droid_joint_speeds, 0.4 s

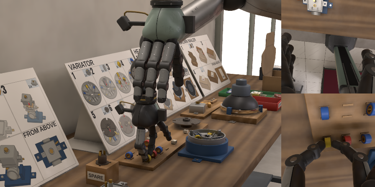R joints 107 1 -128 78 -60 24 -102, 581 -35 898, 0 -7 -100, -2 -100 7, 9, tips 0 -14 145, 23 102 129, 0 13 147, -23 102 129. L joints -22 137 46 125 -72 41 -111, 414 255 1152, 0 0 -100, 0 -100 0, 126, tips 0 76 145, 23 -74 147, 0 -74 147, -23 -74 147. Torso joints 733. Base. Camera 110 1018 1309, 41 -89 -21, -91 -42 0

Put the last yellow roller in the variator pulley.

[0.02, 0.00, 0.01, 0.00, -0.01, 0.02, 0.00, 1.00, 0.000, 0.002, -0.004, 0.000, -0.015, 0.013, 0.000, -0.014, -0.008, 0.000, -0.015, 0.013, 0.00, 0.00, 0.00, 0.00, 0.00, 0.00, 0.00, 0.00, 0.000, 0.000, 0.000, 0.000, 0.000, 0.000, 0.000, 0.000, 0.000, 0.000, 0.000, 0.000, 0.000, 0.000, 0.000, 0.000]
